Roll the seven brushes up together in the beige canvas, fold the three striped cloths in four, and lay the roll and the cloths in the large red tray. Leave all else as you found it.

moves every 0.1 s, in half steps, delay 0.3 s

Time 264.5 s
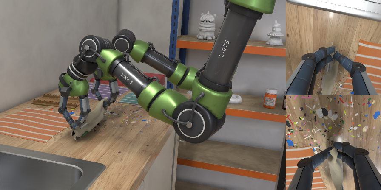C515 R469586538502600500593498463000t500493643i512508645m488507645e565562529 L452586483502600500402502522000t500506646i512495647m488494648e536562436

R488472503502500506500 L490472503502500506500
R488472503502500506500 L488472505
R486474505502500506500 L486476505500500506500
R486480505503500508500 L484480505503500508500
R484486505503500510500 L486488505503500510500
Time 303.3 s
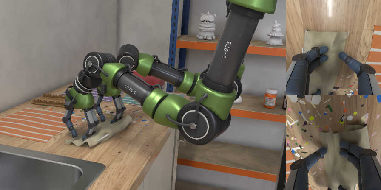C515 R474599528502600499592498461028t500477645i512522646m488521646e573563527 L455598490502600499406502535023t500521645i512480647m488481647e539563435

hold
Rt500500501
hold
Rt500501501i500499501m500498501 Lt500499500i500502500m500501500
Rt500505500i500496500m500496500 Lt500496500i500505500m500504500
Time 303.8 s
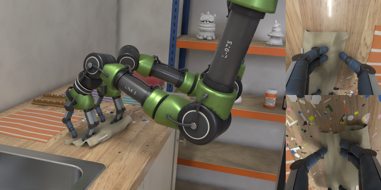C515 R474599528501600499592499461028t500477645i512522646m488522646e573563527 L455599490502600499406502535023t500521645i512480646m488481646e539563435

Rm500495500
Rt500505500i500495500m500494500 Lt500496500i500505500m500504500
Rt500504500i500495500m500495500 Lt500496500i500504500m500504500
Rt500504500m500495500 Li500504500m500504500
Rt500504500i500495500m500495500 Lt500497500i500504500m500504500
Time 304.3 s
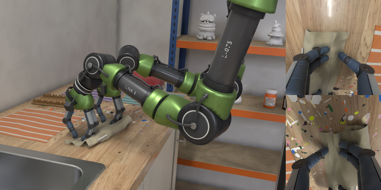C515 R474599528501600499592499461023t500480645i512521647m488520647e573563527 L455599490502600499406502535019t500519645i512482646m488483646e539563435

Rt500504500i500495500m500495500 Lt500497500i500504500m500504500
Rt500504501i500495500m500495500 Lt500497501i500504501m500504501
Rt500503501i500495500m500495500 Lt500497501i500504501m500504500
Rt500504500i500495500m500495500 Lt500497501i500504501m500505500
Rt500504500i500495500m500495500 Lt500496500i500505500m500506500
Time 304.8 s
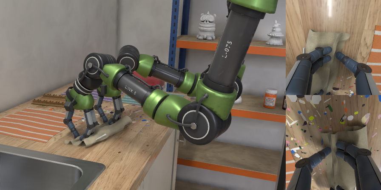C515 R474599528501600499592499461008t500487645i512513647m488512647e573563527 L455599490502600499406502535007t500513645i512489646m488489646e539563435

Rt500504500i500495500m500495500 Lt500495500i500505500
Rt500504500i500495500m500495500 Lt500495500i500505500m500505500
Rt500505500i500495500m500494500 Lt500497500i500505500m500505500
Rt500501500i500494500 Lt500496498i500503499m500504498
Rt500504498i500496498m500495498 Lt500492497i500506498m500507497
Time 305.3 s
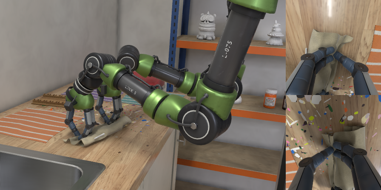C515 R474599528501600499592499461000t500492645i512507647m488506647e573563527 L455599490502600499406502535000t500509646i512495647m488495647e539563435

Rt500509496i500493496m500492496 Lt500489495i500508496m500510496
Rt500512495i500492496m500491496
Lm500509496
hold
hold
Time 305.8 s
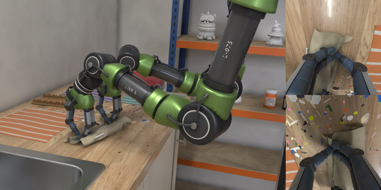C515 R474599528501600499592499461000t500492646i512504647m488504648e573563527 L455599490502600499406502535000t500508646i512496647m488496647e539563435

hold
hold
hold
hold
R502502500t500513494i500490496m500489495 L502502498t500488494i500509496m500510495
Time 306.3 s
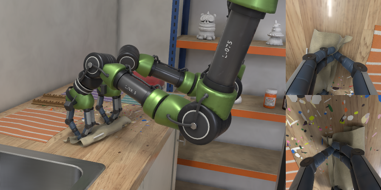C515 R474599528501600499592499461000t500493646i512505647m488504648e573563527 L455599490502600499406502535000t500508646i512496647m488496647e539563435

R502498500t500518491i500486493m500485493 L502500498t500482491i500513494m500515493
R504492498502500502500t500519490i500485493m500484492 L502492498500500502500t500481490i500514493m500516492
R504484498 L504484498502500504500
R506478498502500504500 L506478498502500506500
R508474497500500504500 L508474497
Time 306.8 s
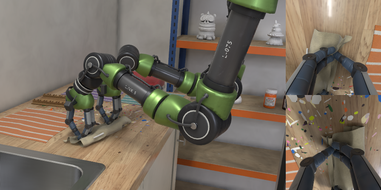C515 R474599528501600499592498461000t500493646i512504647m488504648e573563527 L455599490502600499406502535000t500507646i512496647m488496647e539563435

R510476497500500504500 L508474497500500504500
R510476497500500504500 L510476497500500504500
R510478497502500504500 L510478497
R512476497502500504500 L512478497502500504500
R512478497502500504500 L512478495
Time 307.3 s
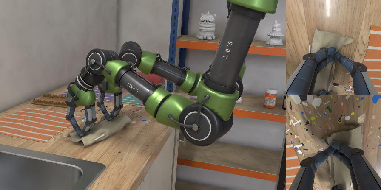C515 R474595528499600500592501461000t500494646i512504647m488503647e574564527 L456595490499600500406499535000t500507646i512497647m488496647e540563434

R514478497 L514478495500500504500
R512482497500500504500 L512482495500500504500
R510486497 L510486497
hold
hold
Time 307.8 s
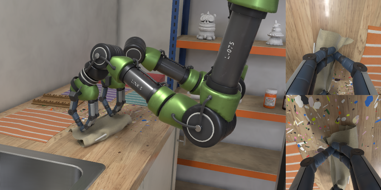C515 R476590527496600501592504461000t500494646i512504647m488503647e576564527 L458590489497600501406496535000t500507646i512497647m488496647e542563433

hold
hold
hold
hold
hold
hold
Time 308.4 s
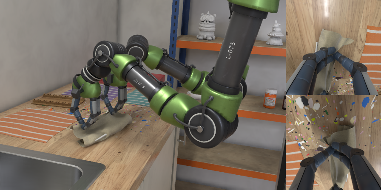C515 R477589527495600501592505461000t500494646i512504647m488503647e577564527 L459589489495600501406495535000t500507646i512497647m488496647e543564433

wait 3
R508492497 L506492498500502500500
R516484495500500498500 L512484497
R526476492 L522474493500502498500
R533470490500500496500 L529470490500502496500
R541470487500500496500 L537468487498502496500
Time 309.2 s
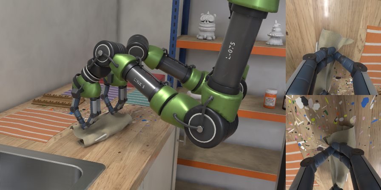C515 R478588527495600501592505461000t500494646i512504647m488503647e577564527 L459588489495600501407495536000t500507646i512497647m488496647e543564433

R545470485500500496500 L543472487498504496500
R549476483500500496500 L547476485498504496500
R549480481498500496500 L549480483498504494500
R551488481498500494500 L551486481
R549492481498500494500 L551492481500502494500
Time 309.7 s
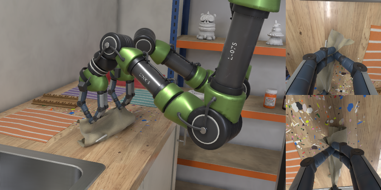C515 R485583524497600501592503461000t500494646i512504647m488503647e579564527 L466583487497600501407497537000t500507646i512497647m488496647e545564432

R551500479497500492500 L551500481497502492500
R549506479497500492500 L551508479497502492500
R541510483497500492500 L541510483497500492500
R529510488 L531510486
R518506493500500496500 L518506493500500496500
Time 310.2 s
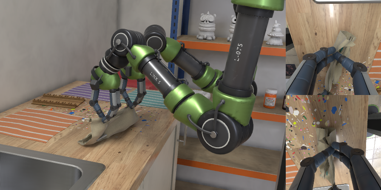C515 R495581520501600499592499461000t500494646i512504647m488503647e585565527 L476581483501600500408502539000t500507646i512497647m488496647e550565428

hold
hold
hold
hold
hold
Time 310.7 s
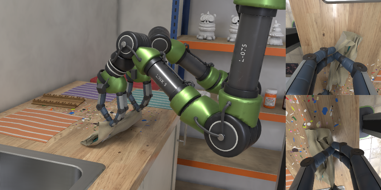C515 R500582518505600499592495461000t500494646i512504647m488503647e589565528 L481582481505600499408505539000t500507646i512497647m488496647e553565425

hold
hold
hold
hold
hold
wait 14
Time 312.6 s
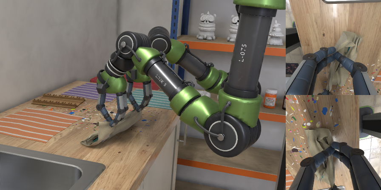C515 R500582518505600499592495461000t500494646i512504647m488503647e588565528 L481582481505600499408505539000t500507645i512497647m488497647e553565425

hold
hold
hold
hold
hold
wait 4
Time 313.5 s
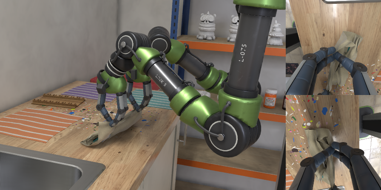C515 R500582518505600499592495461000t500494646i512504647m488503647e588565528 L481582481505600499408505539000t500507645i512497647m488497647e553565425

hold
hold
hold
hold
hold
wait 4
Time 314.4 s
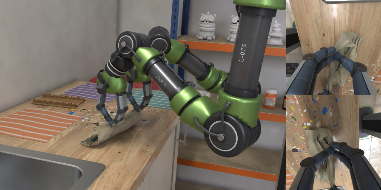C515 R500582518505600499592495461000t500494646i512504647m488503647e588565528 L481582481505600499408505539000t500507645i512497647m488497647e553565425

hold
hold
hold
hold
hold
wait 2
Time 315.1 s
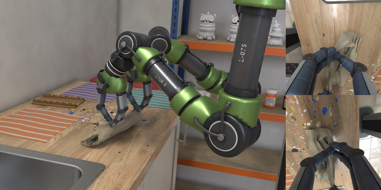C515 R500582518505600499592495461000t500494646i512504647m488503647e588565528 L481582481505600499408505539000t500507645i512497647m488497647e553565425

hold
hold
hold
hold
hold
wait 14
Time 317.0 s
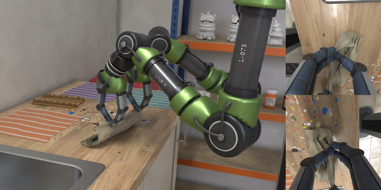C515 R500582518505600499592495461000t500494646i512504647m488503647e588565528 L481582481505600499408505539000t500507645i512497647m488497647e553565425

hold
hold
hold
hold
hold
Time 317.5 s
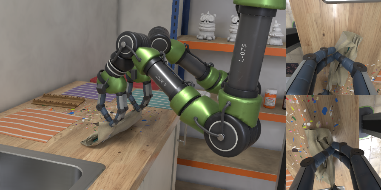C515 R500582518505600499592495461000t500494646i512504647m488503647e588565528 L481582481505600499408505539000t500507645i512497647m488497647e553565425

hold
hold
hold
hold
hold
hold
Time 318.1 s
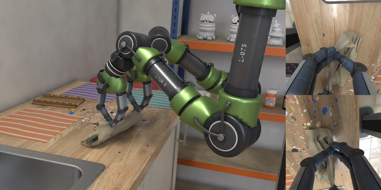C515 R500582518505600499592495461000t500494646i512504647m488503647e588565528 L481582481505600499408505539000t500507645i512497647m488497647e553565425

hold
hold
hold
hold
hold
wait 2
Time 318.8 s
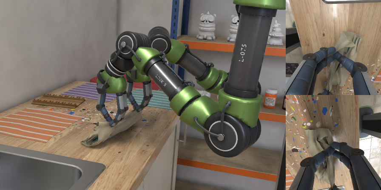C515 R500582518505600499592495461000t500494646i512504647m488503647e588565528 L481582481505600499408505539000t500507645i512497647m488497647e553565425

hold
hold
hold
hold
hold
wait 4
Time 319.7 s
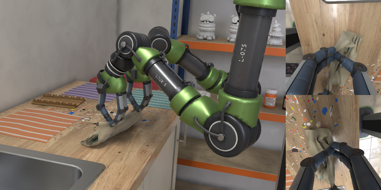C515 R500582518505600499592495461000t500494646i512504647m488503647e588565528 L481582481505600499408505539000t500507645i512497647m488497647e553565425

hold
hold
hold
hold
hold
hold
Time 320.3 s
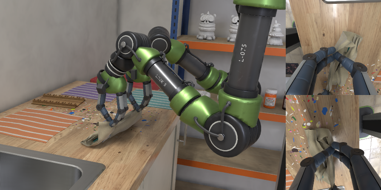C515 R500582518505600499592495461000t500494646i512504647m488503647e588565528 L481582481505600499408505539000t500507645i512497647m488497647e553565425

hold
hold
hold
hold
hold
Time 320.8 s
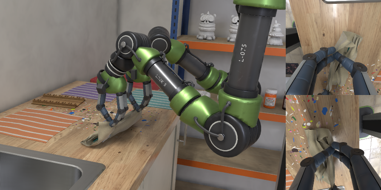C515 R500582518505600499592495461000t500494646i512504647m488503647e588565528 L481582481505600499408505539000t500507645i512497647m488497647e553565425

hold
hold
hold
hold
hold
hold
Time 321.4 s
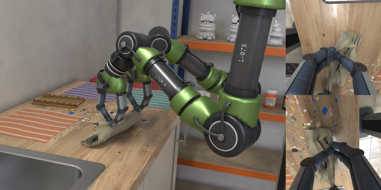C515 R500582518505600499592495461000t500494646i512504647m488503647e588565528 L481582481505600499408505539000t500507645i512497647m488497647e553565425

hold
hold
hold
hold
hold
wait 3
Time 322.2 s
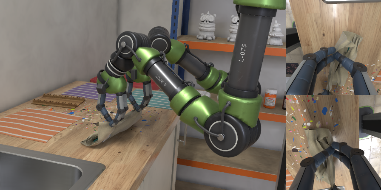C515 R500582518505600499592495461000t500494646i512504647m488503647e588565528 L481582481505600499408505539000t500507645i512497647m488497647e553565425

hold
hold
hold
hold
hold
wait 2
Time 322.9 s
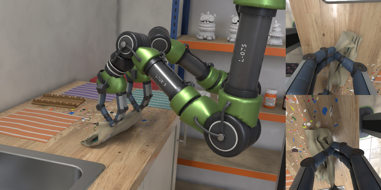C515 R500582518505600499592495461000t500494646i512504647m488503647e588565528 L481582481505600499408505539000t500507645i512497647m488497647e553565425

hold
hold
hold
hold
hold
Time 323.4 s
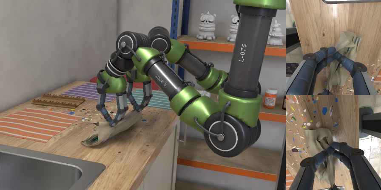C515 R500582518505600499592495461000t500494646i512504647m488503647e588565528 L481582481505600499408505539000t500507645i512497647m488497647e553565425

hold
hold
hold
hold
hold
hold
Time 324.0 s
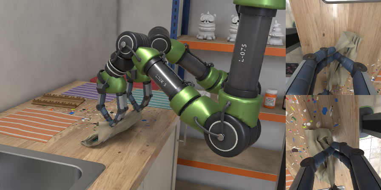C515 R500582518505600499592495461000t500494646i512504647m488503647e588565528 L481582481505600499408505539000t500507645i512497647m488497647e553565425

hold
hold
R508502497 L508502497
R516506495498500498500 L516506493498498498500
R526514492498498498500 L527514490
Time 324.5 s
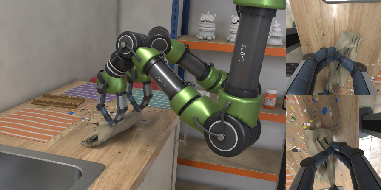C515 R500582518505600499592495461000t500494646i512504647m488503647e588565528 L481582481505600499408505539000t500507645i512497647m488497647e553565425

R531520490498498496500 L535520488498498498500
R533524490500496496500 L541524487500498496500
R533528490 L541526487500498496500
R531530490498496496500 L541528487500496496500
R530532492 L539532487498496496500
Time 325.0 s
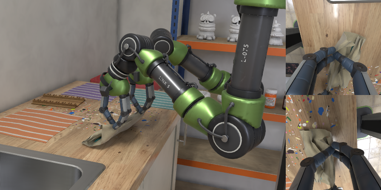C515 R503584517506600498592494462000t500494646i512504647m488503647e592565529 L484585480506600498408506538000t500507645i512497647m488497647e556565423

R528532492498496496500 L539534489498496496500
R528534494 L537534489498496498500
R526532494500494498500 L537532489500494498500
R524530496 L537530489
R520524499498494500500 L530524492500496500500
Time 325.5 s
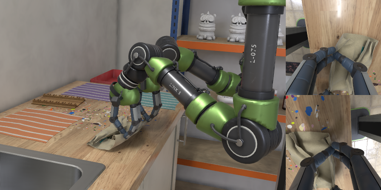C515 R508590516508600497593491464000t500494646i512504647m488503647e598564530 L491590477508600497407509536000t500507645i512497647m488497647e562565417

R514516499 L522516495500496500500
hold
L508504499
hold
hold
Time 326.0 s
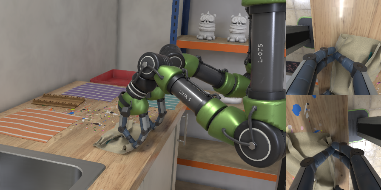C515 R513597515510599497594490467000t500494646i512504647m488503647e604564532 L498597475509600497406510533000t500507645i512497647m488497647e567564411

R502500500
hold
hold
hold
hold
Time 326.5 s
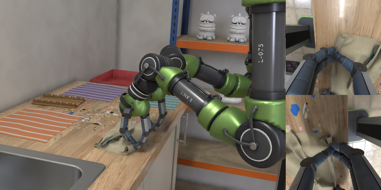C515 R513597515510599497594490468000t500494646i512504647m488503647e605564532 L499597475510599497406510532000t500507645i512497647m488497647e567563411

hold
hold
hold
hold
hold
hold
